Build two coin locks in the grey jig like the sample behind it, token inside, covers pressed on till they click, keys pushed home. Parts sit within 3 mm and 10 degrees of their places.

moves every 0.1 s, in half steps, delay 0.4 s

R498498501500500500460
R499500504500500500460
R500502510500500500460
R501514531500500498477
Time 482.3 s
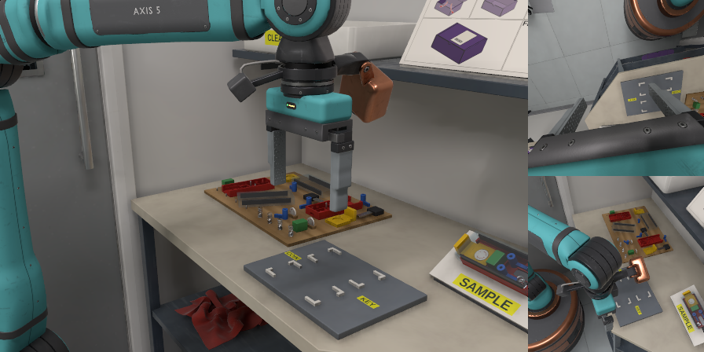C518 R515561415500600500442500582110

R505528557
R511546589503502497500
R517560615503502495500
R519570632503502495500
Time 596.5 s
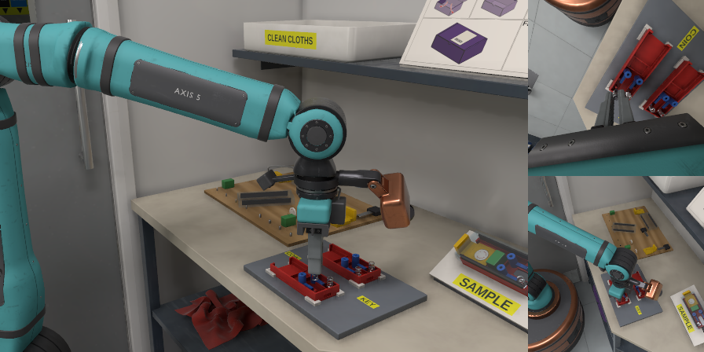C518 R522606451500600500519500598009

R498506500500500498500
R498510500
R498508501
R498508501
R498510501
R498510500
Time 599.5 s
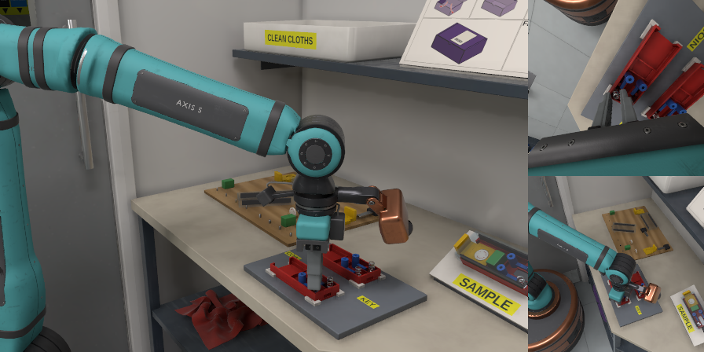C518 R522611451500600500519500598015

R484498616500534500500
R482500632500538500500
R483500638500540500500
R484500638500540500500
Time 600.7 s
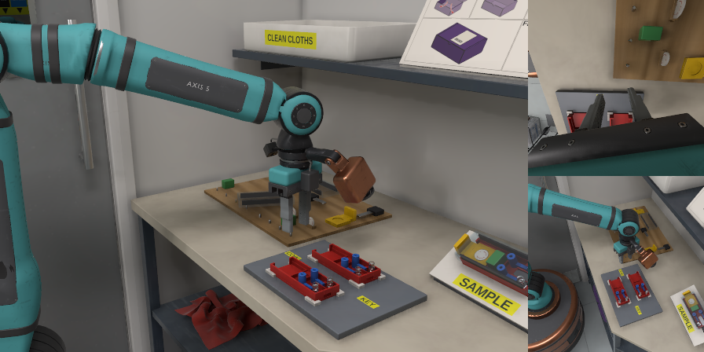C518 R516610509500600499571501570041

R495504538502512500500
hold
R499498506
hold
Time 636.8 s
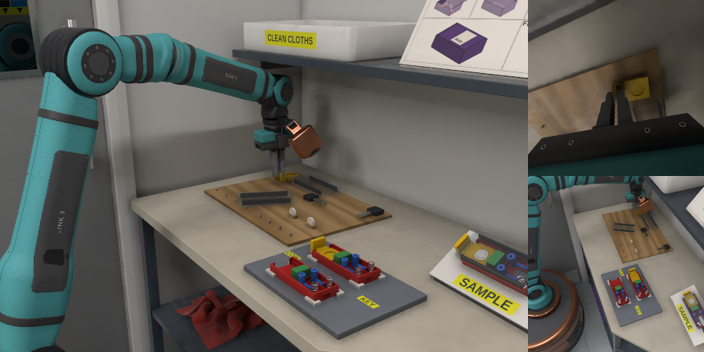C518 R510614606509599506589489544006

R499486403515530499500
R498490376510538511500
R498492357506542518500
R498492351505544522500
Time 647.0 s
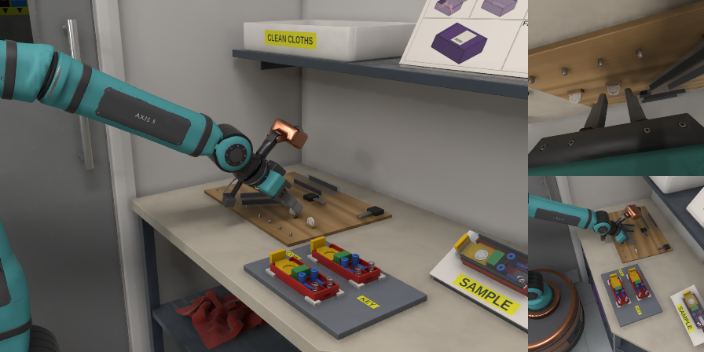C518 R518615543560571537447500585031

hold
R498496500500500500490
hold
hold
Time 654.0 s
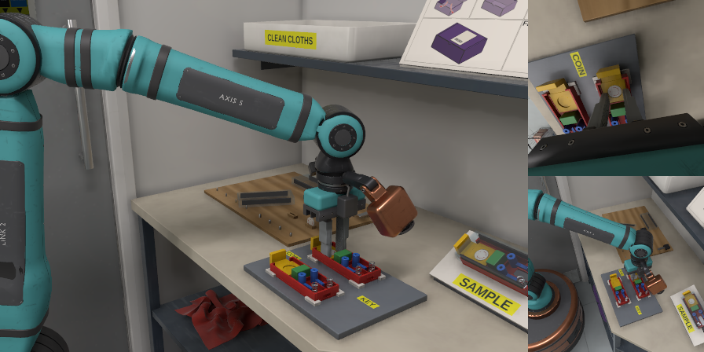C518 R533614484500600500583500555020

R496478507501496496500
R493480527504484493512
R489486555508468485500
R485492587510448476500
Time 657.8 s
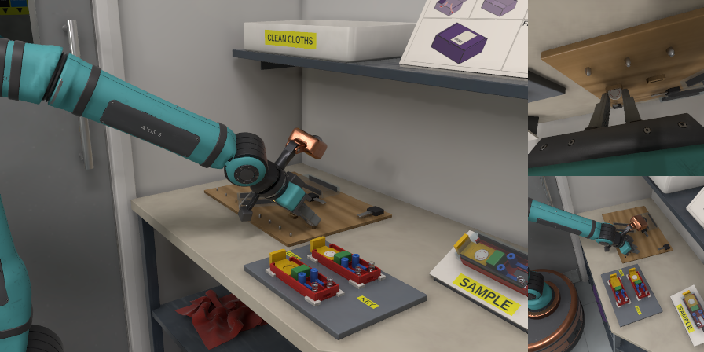C518 R527616528560571538447500585022

R499478498
R498462500
R498452500500502502500
R498458500502508507500
R498472500506514516500
R500488500512526528500
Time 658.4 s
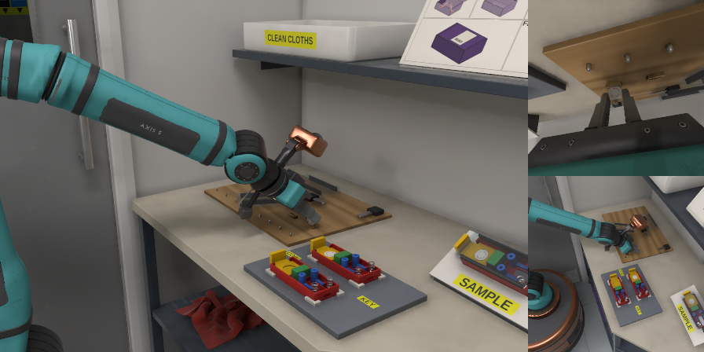C518 R527613528560571538447500585022

R500492500513538538500
R499496496515550547500
R497496489515556549500
R492496465513558548500
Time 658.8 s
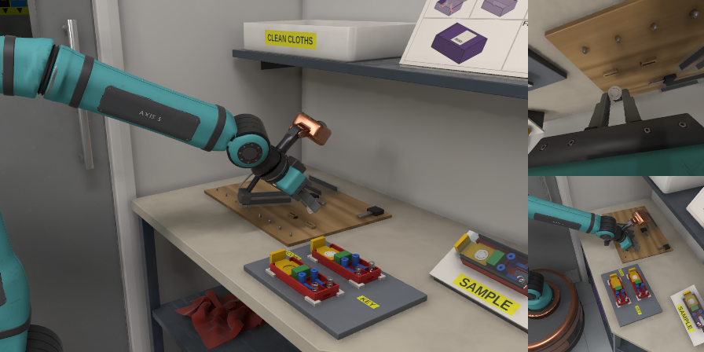C518 R527608528557575535455492589022

R483496436509560548500
R475496401505562545500
R469496377502564544500
R465496359500566541500
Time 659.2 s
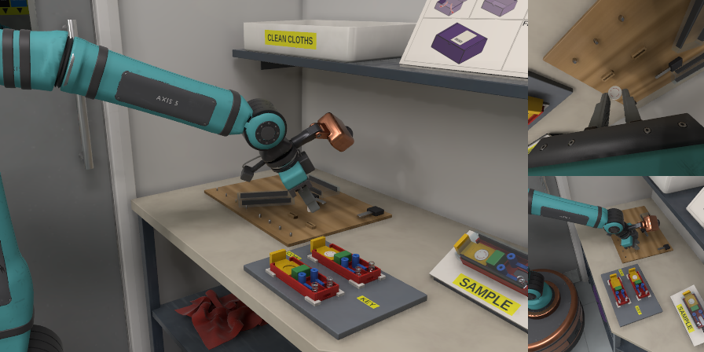C518 R527607526543587527491475596022

R462496355496568540500
R462496355493568537500
R463498357489566536500
R468500373488558530500
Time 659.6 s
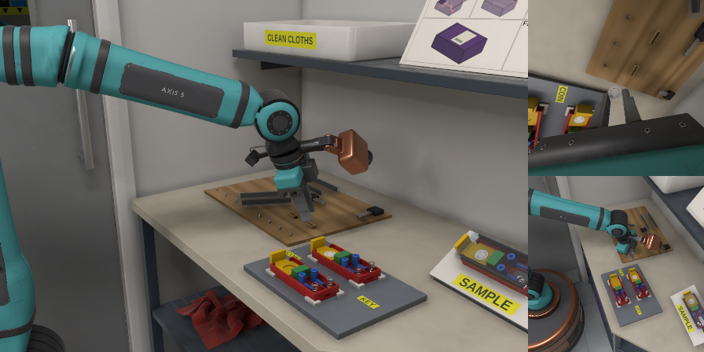C518 R522607506525595516536475590022

R473502392488550524500
R481502427490534516500
R488502458493518511500
R494502482
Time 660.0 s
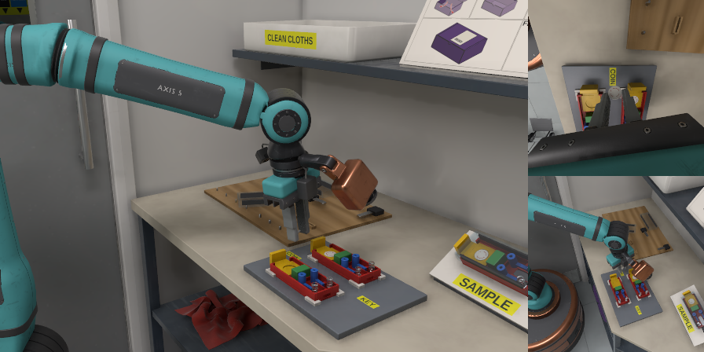C518 R516607481507600505573491567022

R495500495498502501500
hold
hold
hold
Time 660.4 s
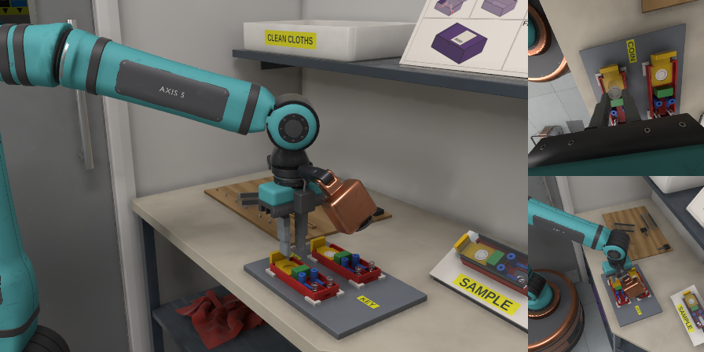C518 R513608471500600501583500555022

hold
R498502500
R498506500500498500500
R498510500
R498512500
R498512500
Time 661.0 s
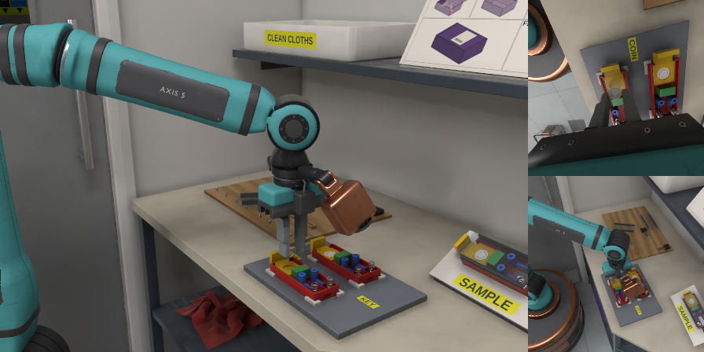C518 R513608471500600500584500555022

R498512501
R498510501
R498510501
R498510500
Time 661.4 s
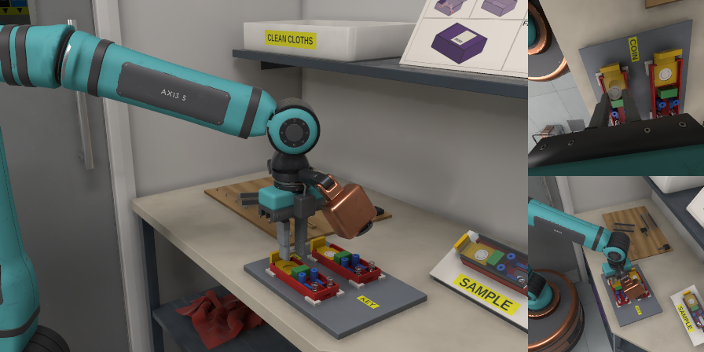C518 R513610471500600500583500556022

R498512500
R498512500
R498512500
R498510501
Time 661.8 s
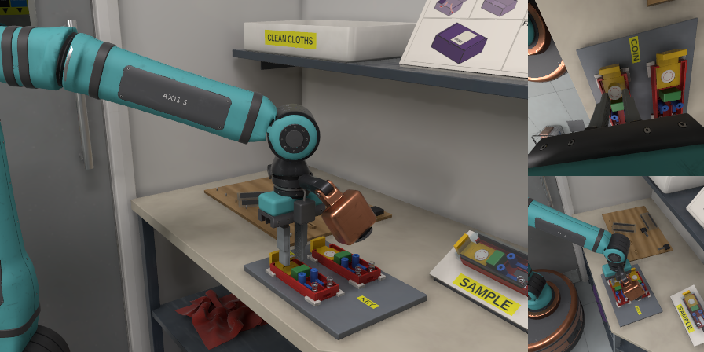C518 R513612471500600500583500556022

R498506501
R498504501
hold
hold
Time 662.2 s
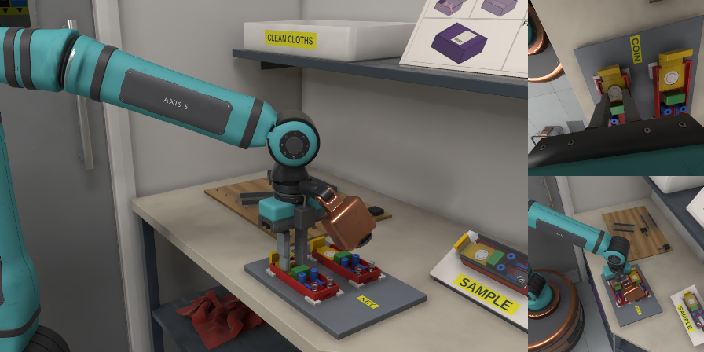C518 R513615471500600500583500556022

hold
R498498501500500498503
hold
hold
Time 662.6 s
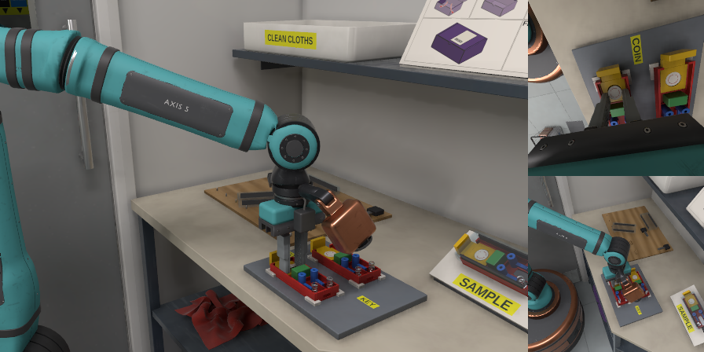C518 R513616471500600500583500556022

R498496500
R498492500
R498488500
R498484500500500500495
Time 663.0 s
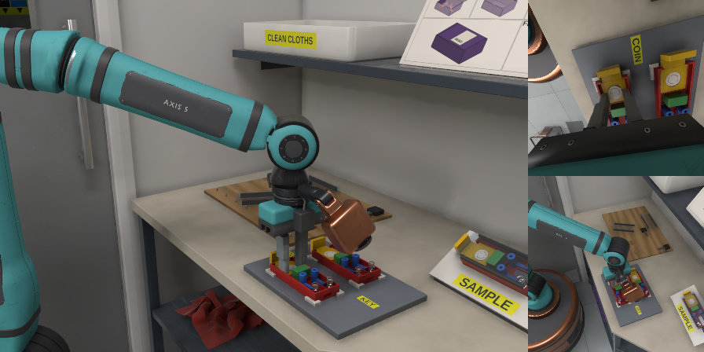C518 R513616471500600500583500556025

R498478500
R498476501
R498474501
R498476501
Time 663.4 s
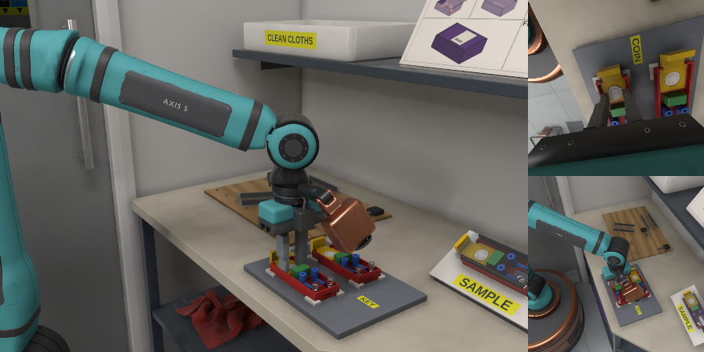C518 R513615471500600500583500556023

R497478503
R495480513500496500540
R493486537500488500540
R488492565500478500540
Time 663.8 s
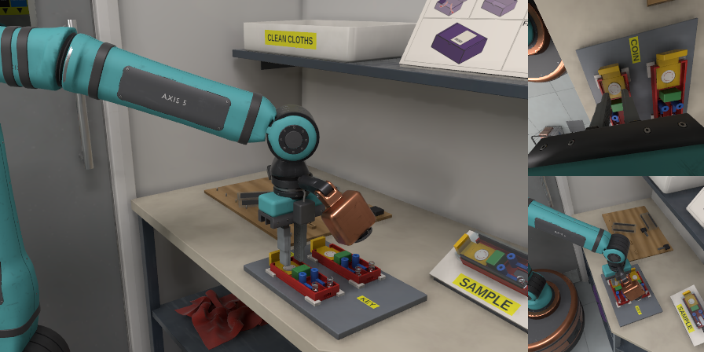C518 R513611471500600500583500556020

R486496599500468500530
R482498621500460500500
R481498637500456500500
R478498641502454500500
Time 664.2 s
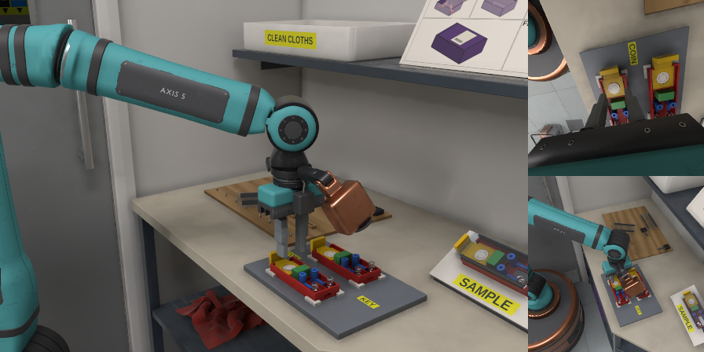C518 R513608475500600500581500559052

R479500643502452500500
R479502643502452500500
R481504646502452500500
R479506645502454500500
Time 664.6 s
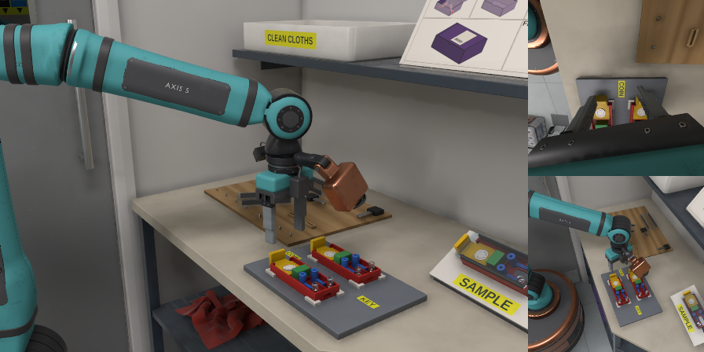C518 R510608497500600499564501577071

R479506645502454499500
R479506643502454499500
R479508643502452500500
R480508639502454500500
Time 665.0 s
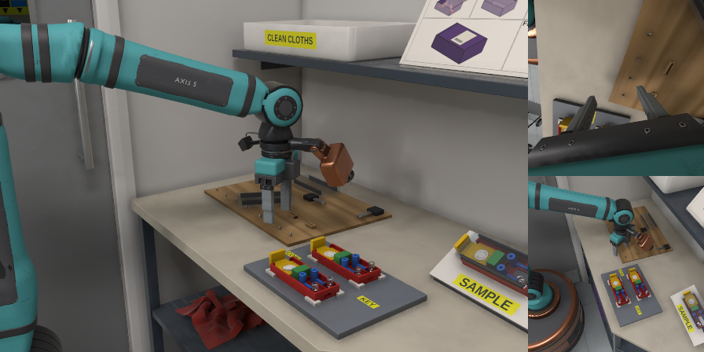C518 R507609523500600499538501593071

R483510626502460500500
R485512603502466500500
R489510569502478500500
R494506540502486500500
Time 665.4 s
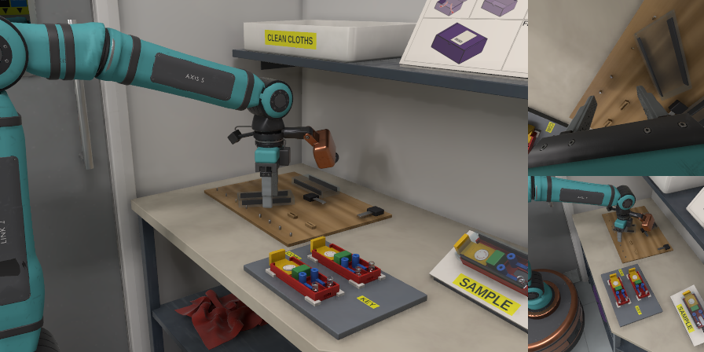C518 R503610549500600499509501600071

hold
R499500504
hold
hold
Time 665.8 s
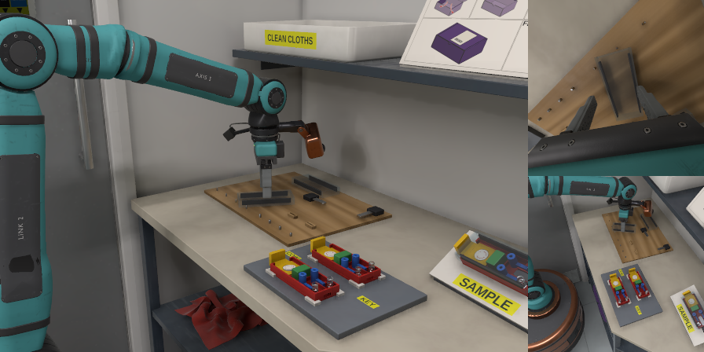C518 R501613566500600499490501599071

hold
hold
hold
hold
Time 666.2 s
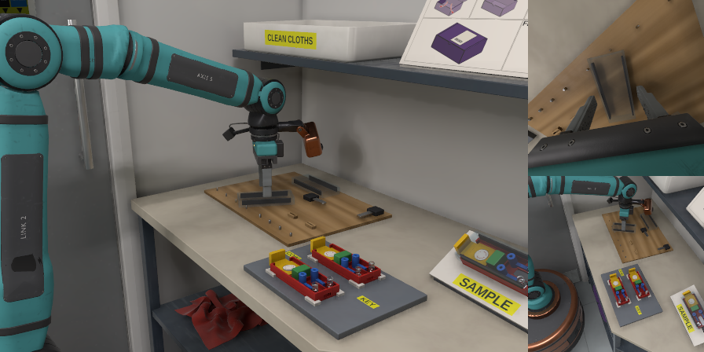C518 R501613568500600500488500599071

R501498496
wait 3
R496502499
R496506499
R496512499
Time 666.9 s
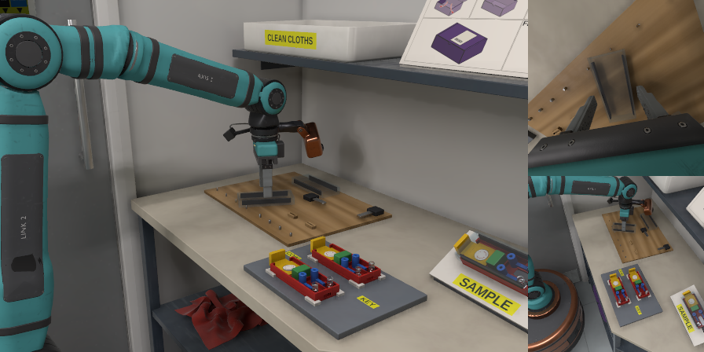C518 R501613567500600500488500599071

R498516500
R500518500
R500516498
R500510498
R499504498
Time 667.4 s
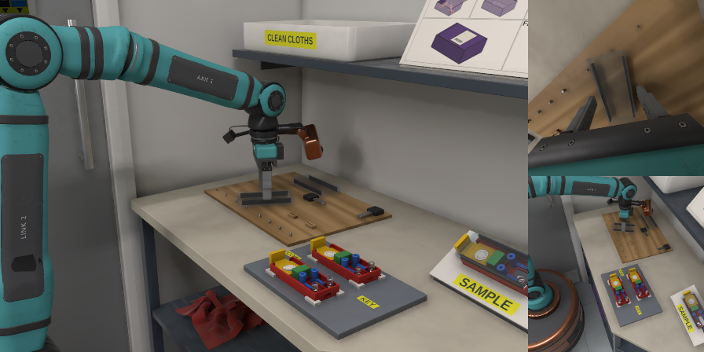C518 R501615567500600500488500599071

hold
R498498500500500500475
R498498500
hold
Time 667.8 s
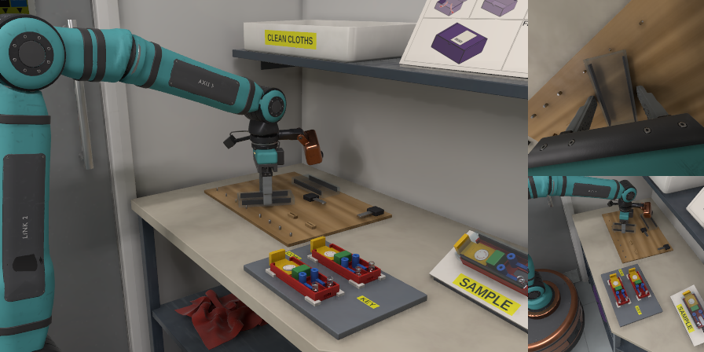C518 R501618567500600500488500599071

hold
hold
hold
R499490498
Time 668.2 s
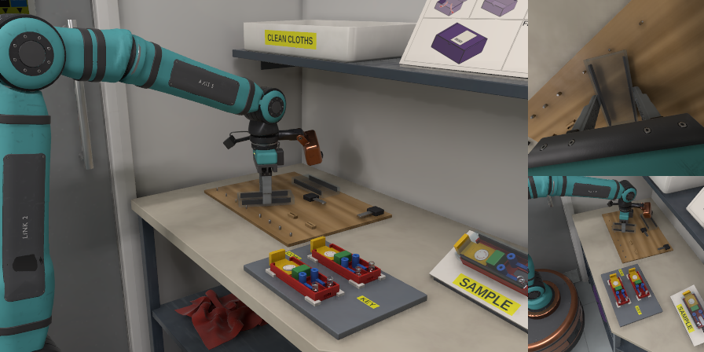C518 R501618567500600500488500599057

R499478498501500496500
R499456498502500490500
R499442494503502486500
R505450479503508488500
R516466459502514492500
R531484425502526499500
R542492395502536500500
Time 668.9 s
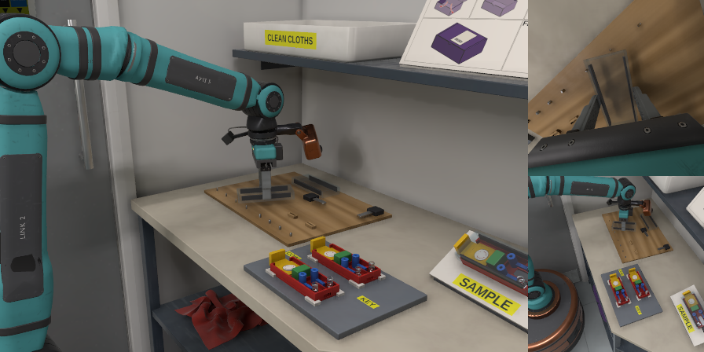C518 R501612567505600501488500599057

R550494372503544503500
R554494363501546504500
R558494358501548504500
R560494356499550504500
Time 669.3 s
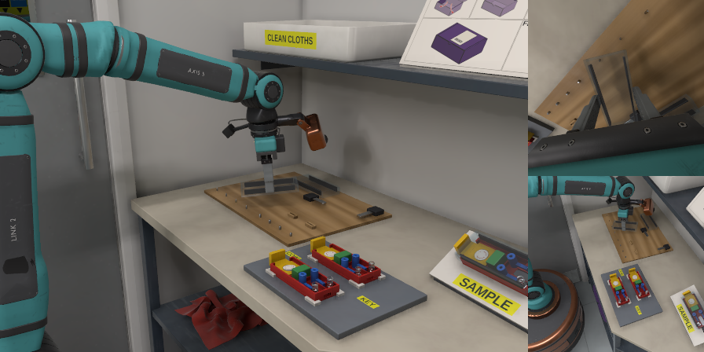C518 R506608556507600502503498600057

R558496356499550504500
R558496358499550504500
R558496358499550504500
R558494358500550502500
